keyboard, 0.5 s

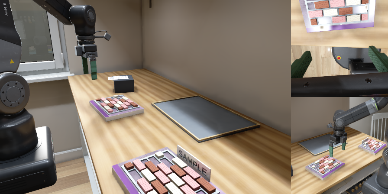R -234 192 869, 0 100 1, 50 1 -87, 110. Base. Camera 370, -1 32 95, 100 2 0

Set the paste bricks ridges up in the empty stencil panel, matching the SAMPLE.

> r1 s1
